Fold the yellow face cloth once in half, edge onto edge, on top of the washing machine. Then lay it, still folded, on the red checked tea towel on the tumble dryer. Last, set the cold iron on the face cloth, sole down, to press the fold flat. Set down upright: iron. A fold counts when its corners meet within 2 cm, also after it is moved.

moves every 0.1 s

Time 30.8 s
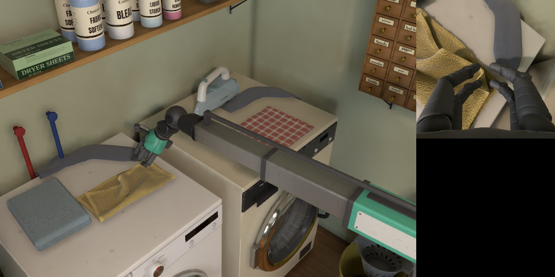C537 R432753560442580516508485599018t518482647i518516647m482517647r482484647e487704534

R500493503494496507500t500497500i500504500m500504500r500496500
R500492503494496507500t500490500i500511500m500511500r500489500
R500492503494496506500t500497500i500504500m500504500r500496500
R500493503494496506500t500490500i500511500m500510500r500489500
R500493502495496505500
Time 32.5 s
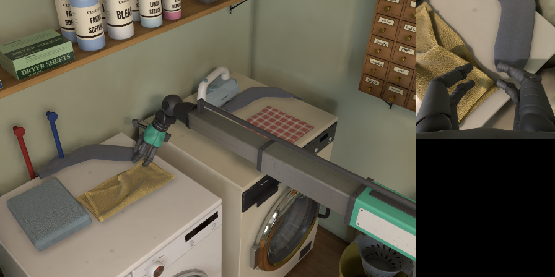C537 R431758565450586497494500600044t518470647i518530647m482530647r482470647e480704550

R498509499500500490500t500499500
R498508499501500490500t500503500i500497500m500497500r500502500
R499505498501500493500t500507498i500491498m500491498r500509498
R500502496t500503500i500497500m500497500r500504500
R500501496t500502500i500497500m500497500r500503500
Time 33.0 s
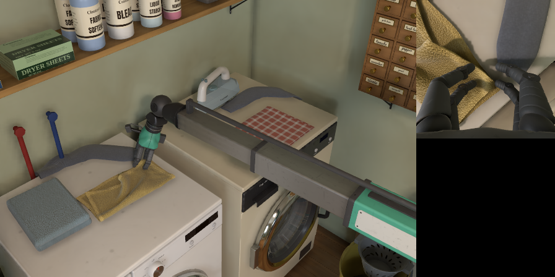C537 R431761564462593498494500600035t518474646i518525646m482525646r482475646e473704549

R500501496t500510497i500486496m500486496r500514496
R500500495t500503500i500498500m500498500r500501501
R500500495t500503501i500497501m500497501r500502502
R500500496t500501502i500500502m500500502r500500502
R500500496t500503501m500497501r500502502
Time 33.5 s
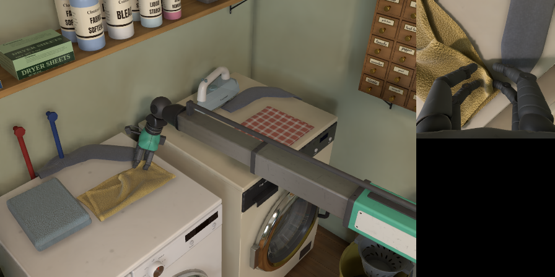C537 R431761562462593498494500600026t518478646i518521646m482521646r482482645e473704547

R499500496t500505500i500496500m500496500r500503501
R500500495t500505500i500496500m500495500r500502501
R500501495t500505500i500496500m500495500r500503501
R500500496t500505500i500496500m500495500r500502501
Rt500504500i500496500m500495500
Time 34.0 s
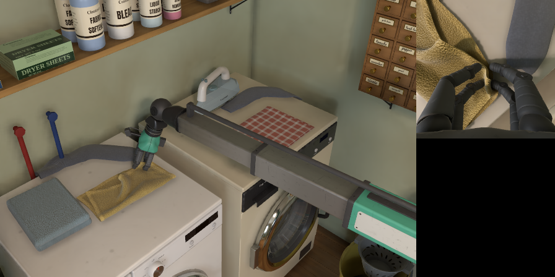C537 R431761559462593498494500600012t518487647i518515646m482514647r482490645e473704544

R499500499t500505500i500496500m500495500r500502501
Rt500505500i500496500m500495500r500502501
Rt500505500i500496500m500494500r500502501
Rt500505500i500496500m500493499r500503501
R500500501500500502500t500505500i500495500m500492499r500504501
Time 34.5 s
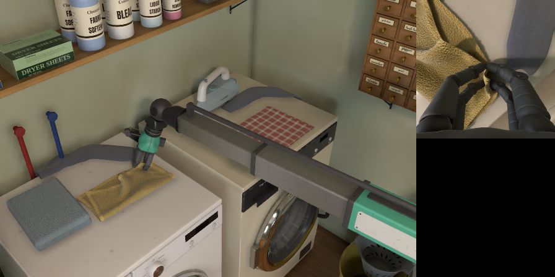C537 R431761559462593498494500600000t518493647i518510646m482512648r482492646e473704544

R502495501499500508500t500505500i500495500m500497499r500505500
R503489502499500514500t500505500i500494500r500500499
R505484504499500516500i500493499m500497498r500500499
R507482504500500515500i500492499
R505488504500500510500t500512494i500485492m500484493r500514494
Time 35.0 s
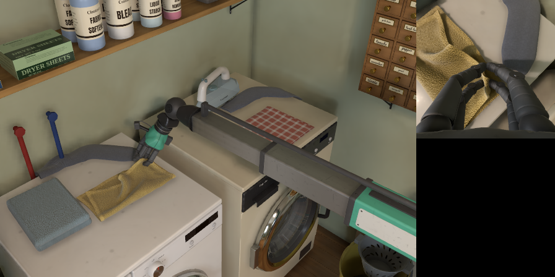C537 R433755560443582497494500600000t518496649i518508649m482511648r482491647e486704545

Rt500522487i500471482m500470484r500529485
Rt500532477i500458466m500457469r500541470
Rt500535473i500453460m500453462r500546463
hold
Rm500453462
Rr500545463
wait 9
R502505504500500496500
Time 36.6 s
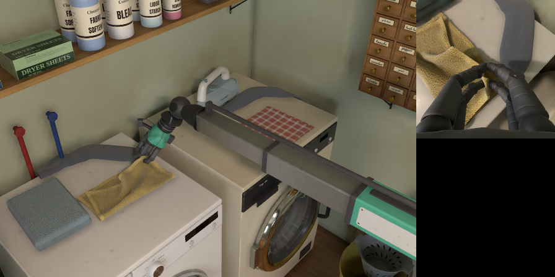C537 R433753561440580496494500600000t518498647i518507647m482509647r482493646e488704546

R504509507500500493500
R503507506500500495500
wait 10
Rt500533475m500454463r500545464
Rt500523484i500464474m500464475r500534476
Rt500500495i500490492m500489492r500509493
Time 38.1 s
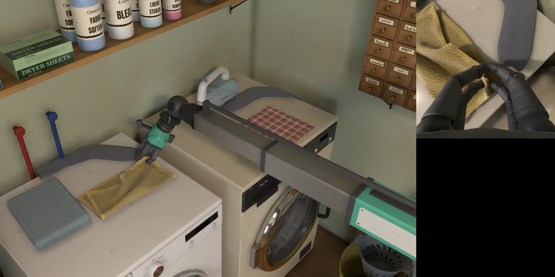C537 R434756563446584496494500600000t518498647i518507647m482509647r482493646e486704548

Rt500484500i500510499m500508499r500489500
Rt500484500i500514500m500511500r500486501
Rm500513501r500485502
Rm500507501r500492501
Rm500502500r500498500
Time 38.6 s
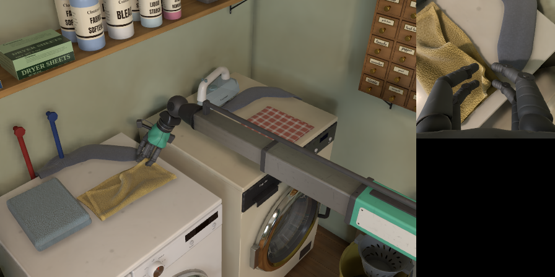C537 R434756563446584496494500600022t518481646i518519647m482521647r482479647e486704548

R500499500500500501500t500496500i500504500m500502500r500498500
R502491500500500507500
R503483500500500514500t500496500i500504500m500504500r500497500
R504481501499500515500t500495500i500505500m500505500r500495500
R503484505499500512500
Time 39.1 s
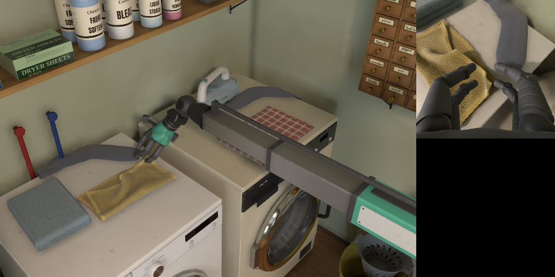C537 R435750563433574496494500600033t518475646i518524647m482525647r482476647e494704548

R500490517500500507500t500493500i500508500m500507500r500492500
R499495525500500503500i500506500m500506500r500494500
R499498519t500496500
hold
hold
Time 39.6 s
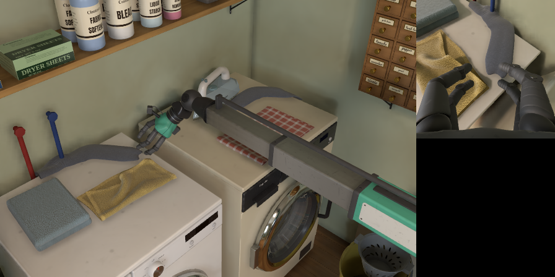C537 R435747571428570496494500600047t518468646i518532647m482532647r482468647e496704555

hold
R483501485497515500500
R467501470495529501500
R463500464498533501500
R466500467501533500500
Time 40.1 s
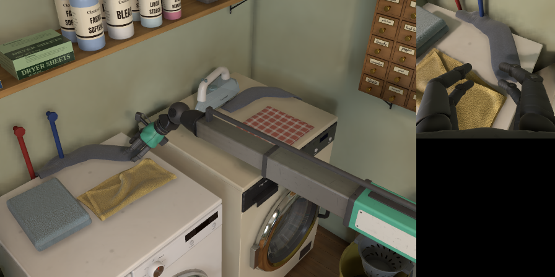C537 R424747561430570517527504596048t518468646i518532647m482532647r482468647e486705535

R467499467502532499500
R467499468503531498500
R468499470504531497500
R467499470504532497500i500499500m500499500r500501500
R466500470503534497500t500501500
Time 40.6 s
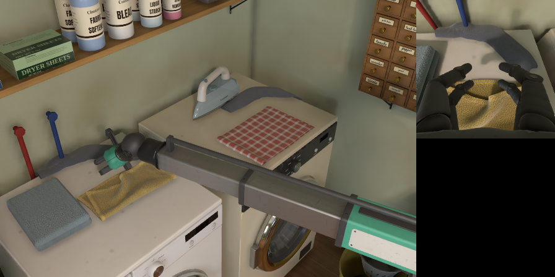C537 R408747546452570553572498569048t518468646i518532647m482532647r482468647e456704498

R465500468502535498500
R463499466501535501500
R463499466500534504500
R473499474500525505500
R488500489500511502500
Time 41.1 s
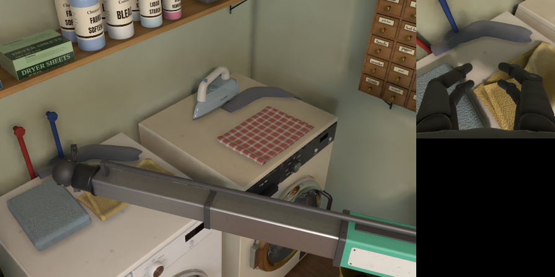C537 R389747528493569572600500510046t518469646i518531647m482531647r482469647e417704475

hold
R501500501500500500500
hold
R500500500
hold
R500501500
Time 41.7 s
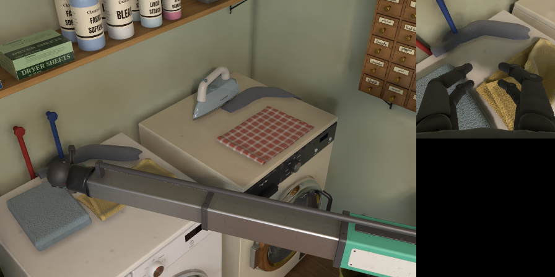C537 R389746527495569573600500508046t518469646i518531647m482531647r482469647e416704474

R500503500
R500505500
R500504500
hold
hold
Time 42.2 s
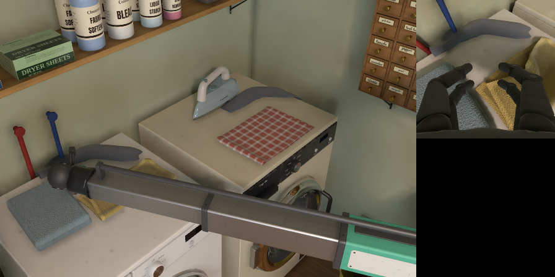C537 R389748527494569573600500508046t518469646i518531647m482531647r482469647e416706474

hold
R507510503494502500500
R514518506488505500500
R513520508485505500500
R509517505486503500500
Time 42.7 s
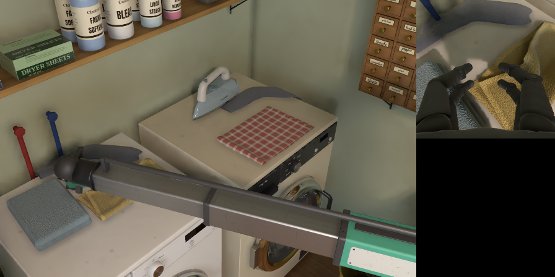C537 R394755529498580560600501502046t518469646i518531647m482531647r482469647e418706482

R505513504488502499500
R502510502490501499500
R499510501491500500500
R500509502491500500500t500503500i500497500m500496500r500504500
R502505502t500507499i500489498m500489498r500511498
